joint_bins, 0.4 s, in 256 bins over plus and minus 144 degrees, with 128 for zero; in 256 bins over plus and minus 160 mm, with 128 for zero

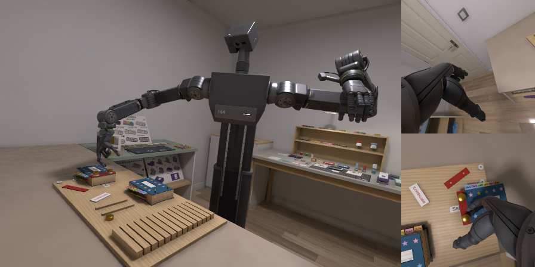R joints -50 69 30 90 85 -65 61, 302 -526 124, -7 68 -73, 27 -69 -67, 70, tips 12 -2 105, 20 80 105, 5 81 106, -8 34 55, -18 33 50. L joints -45 82 68 133 80 -81 36, 396 360 419, 0 0 -100, -100 0 0, 81, tips 13 10 103, 18 -89 104, 3 -90 105, -11 -90 102, -24 -88 86. Torso joints 846. Base. Camera 1102 124 400, -96 -27 -12, -28 95 10

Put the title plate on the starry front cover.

130 122 132 121 121 139 99 222 128 128 128 128 128 128 128 128 128 128 128 128 128 128 128 128 128 128 128 128 128 128 255 128 128 128 128 128 128 128 128 128 128 128 128 128 128 128 128 128 128 128
